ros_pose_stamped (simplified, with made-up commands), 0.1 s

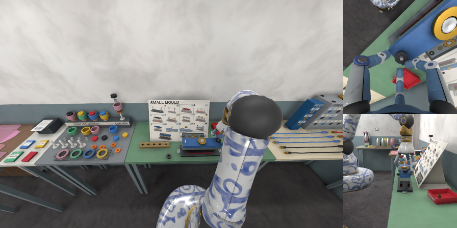R 429 -208 124, 0 0 -100, 96 27 0, 40, tips 0 -32 147, 5 19 138, -28 16 147. Base. Camera 26 140 702, 76 -9 -65, -11 -99 0
pose: {position: {x: 0.4291, y: -0.2084, z: 0.1241}, orientation: {x: 0.603, y: 0.798, z: 0.000, w: 0.001}}
gripper: {position: 0.0395}
thumb: {thumb_x: 0.0000, thumb_y: -0.0321, thumb_z: 0.1465}
index: {index_x: 0.0048, index_y: 0.0188, index_z: 0.1385}
middle: {middle_x: -0.0275, middle_y: 0.0160, middle_z: 0.1468}
base: {forward: 0.0000, left: 0.0000, turn_left: 0.000}

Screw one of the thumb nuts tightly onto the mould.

pose: {position: {x: 0.4248, y: -0.2018, z: 0.1238}, orientation: {x: 0.594, y: 0.804, z: 0.000, w: -0.004}}
gripper: {position: 0.0487}
thumb: {thumb_x: 0.0000, thumb_y: -0.0316, thumb_z: 0.1468}
index: {index_x: 0.0338, index_y: -0.0032, index_z: 0.1425}
middle: {middle_x: -0.0279, middle_y: 0.0161, middle_z: 0.1469}
base: {forward: 0.0000, left: 0.0002, turn_left: 0.001}
